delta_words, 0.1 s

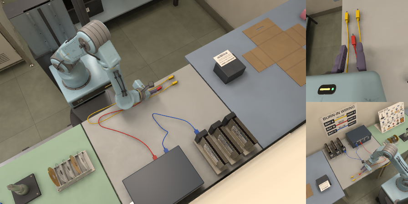R -29 1064 604, 70 50 52, 58 3 -81, 24. Base. Camera 1981, -3 89 45, 100 3 0

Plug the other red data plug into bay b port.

R down 1 away 1 tipnear 3 ccw 2 tipleft 1
